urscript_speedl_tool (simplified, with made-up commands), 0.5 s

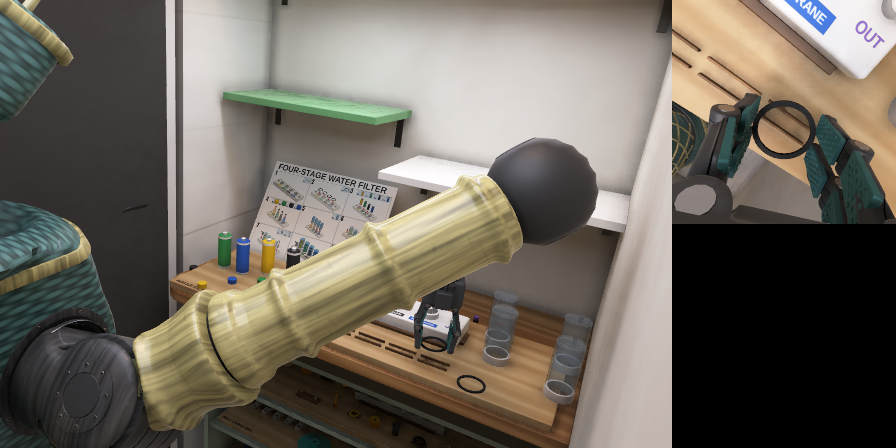R 263 584 1001, 0 100 1, 99 0 -15, 55. Base. Camera 1479, 3 33 94, 100 -9 0

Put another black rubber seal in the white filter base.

speedl(in_tool([0.174, -0.132, -0.076, 0.00, -0.01, 0.00]), a=5)
rq_move(160)
set_base([0.000, 0.000, 0.000])
